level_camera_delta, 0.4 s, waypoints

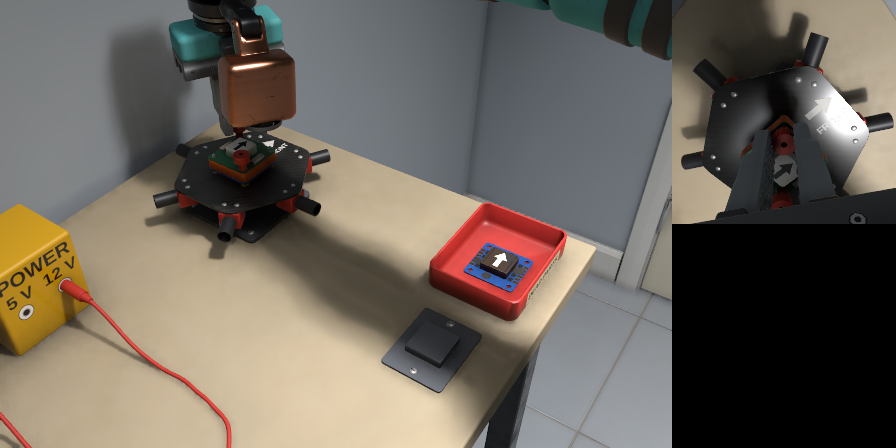R -123 432 708, 0 100 0, 92 0 40, 16. Camera 1329, -2 64 77, 100 2 0

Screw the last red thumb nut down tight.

R501499500500622500484
